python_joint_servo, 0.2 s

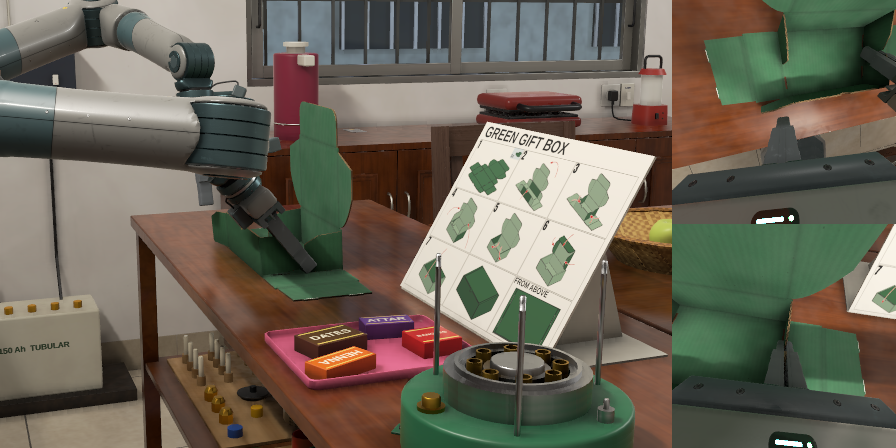R joints 87 30 -100 117 43 -80 93, 663 -90 20, 62 2 -79, 3 -100 0, 3. L joints 112 42 -113 116 103 -65 71, 544 157 94, 4 -20 -98, 3 -98 20, 0. Torso joints 554. Camera 175 -1673 439, 32 93 -21, 95 -32 0
right.servo_j([1.516, 0.521, -1.749, 2.035, 0.756, -1.402, 1.617])
right.gripper.move(0.003)
left.servo_j([1.947, 0.739, -1.966, 2.033, 1.799, -1.127, 1.237])
left.gripper.move(0.000)
torso.move(0.554)

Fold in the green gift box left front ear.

right.servo_j([1.498, 0.521, -1.761, 2.025, 0.735, -1.385, 1.618])
right.gripper.move(0.000)
left.servo_j([1.875, 0.733, -1.986, 2.002, 1.773, -1.100, 1.205])
torso.move(0.553)
